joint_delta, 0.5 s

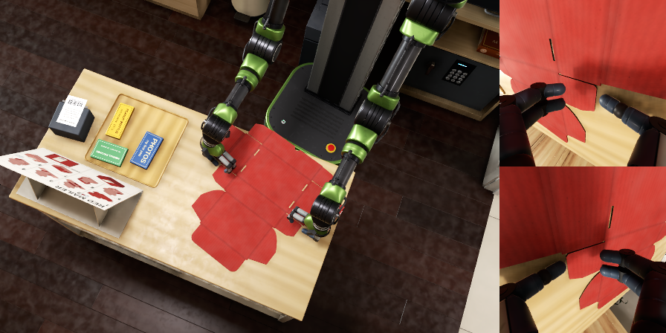R joints -3 23 71 -12 -86 -79, 656 -147 787, 21 48 -85, 2 87 49, 44, tips 0 -31 129, 12 30 130, -12 30 130. L joints 3 34 53 -9 -76 -98, 698 192 787, 8 -51 -85, 20 85 -49, 44, tips 0 31 129, 12 -30 130, -12 -30 130. Torso joints 613. Base. Camera 1128 228 2548, -28 -16 -95, -52 85 1

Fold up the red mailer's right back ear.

R482479532500490496502t500498501i500501501m500501501 L496437604495455521503t500503501i500500500m500500500 B500500500
